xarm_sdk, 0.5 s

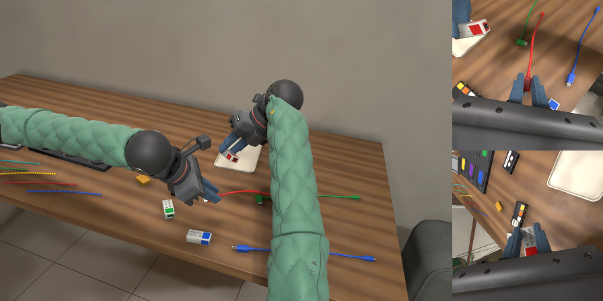R 885 -221 128, -13 59 -80, 71 -51 -49, 24. L 749 -259 85, 58 -38 -72, -70 -68 -21, 15. Camera 227 -551 564, 76 39 -51, 48 -87 5
right.set_servo_cartesian([884.5, -220.9, 128.1, -148.2, -20.6, 42.0])
right.set_gripper_position(188)
left.set_servo_cartesian([748.7, -259.5, 85.2, -163.9, -41.5, -56.9])
left.set_gripper_position(116)

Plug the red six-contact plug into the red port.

right.set_servo_cartesian([885.0, -219.6, 133.0, -147.6, -20.2, 41.2])
right.set_gripper_position(2)
left.set_servo_cartesian([751.7, -258.2, 91.5, -159.3, -43.6, -61.1])
left.set_gripper_position(0)
